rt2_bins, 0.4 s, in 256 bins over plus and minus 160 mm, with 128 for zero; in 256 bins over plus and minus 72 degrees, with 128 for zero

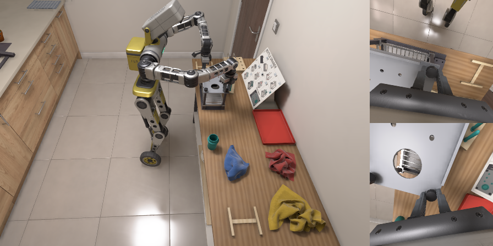R 567 -118 189, 0 -1 -100, 76 65 0, 26. L 392 85 188, 0 0 -100, -21 98 0, 26. Base. Camera 437 -1365 1238, -8 65 -76, 99 15 3

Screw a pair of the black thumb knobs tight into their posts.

0 128 128 128 127 128 50 255 128 127 128 128 128 50 255 128 128 128
